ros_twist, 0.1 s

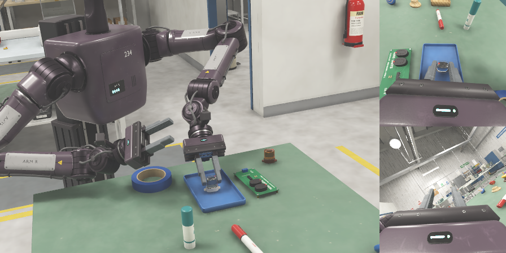R 473 -210 193, 84 30 45, 51 -69 -51, 44. L 540 -133 38, 57 -57 -59, -71 -71 0, 30. Camera 1151 -1025 620, -56 74 -37, 82 57 -7

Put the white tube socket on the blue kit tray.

right_twist: {linear: {x: 0.000, y: 0.000, z: 0.000}, angular: {x: 0.00, y: 0.00, z: 0.00}}
right_gripper: {position: 0.044}
left_twist: {linear: {x: 0.000, y: 0.000, z: 0.000}, angular: {x: 0.00, y: 0.00, z: 0.00}}
left_gripper: {position: 0.056}
